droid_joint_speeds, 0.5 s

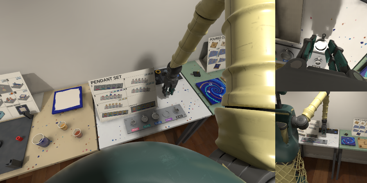R joints 126 20 -5 113 -36 -14 15, 624 -396 906, -1 -1 -100, 1 -100 1, 39. Torso joints 794. Base. Head -16 51. Camera 123 -22 1637, 60 -17 -78, -28 -96 0

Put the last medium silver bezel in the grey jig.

[-0.08, -0.32, -0.16, 0.44, 0.07, 0.57, 0.12, 0.70, 0.000, 0.000, 0.000, 0.000, 0.00, 0.00]
